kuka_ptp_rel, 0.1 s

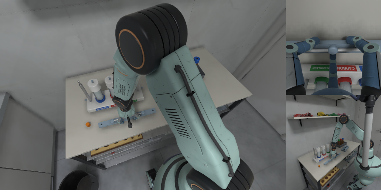R joints -24 36 123 -24 12 -11, 382 164 39, 10 -1 -100, 53 84 5, 55, tips 0 -43 145, 37 20 148, -19 10 152. Torso joints 305. Base. Head -19 55. Camera 38 186 747, 54 -19 -82, -33 -95 0

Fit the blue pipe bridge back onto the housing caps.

GRIP(39.4)
